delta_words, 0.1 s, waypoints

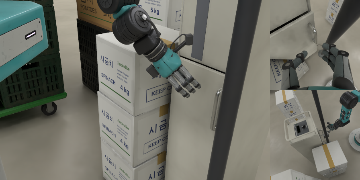R 150 320 657, 69 72 6, 7 1 -100, 38, tips 0 -27 122, 19 26 123, 0 26 123, -19 26 123. Camera 989, 0 46 89, 100 -1 0

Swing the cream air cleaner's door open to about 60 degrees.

R right 30 down 30 tipnear 1 cw 3 tipright 3 close 4t500501500i500499500m500499500r500499500
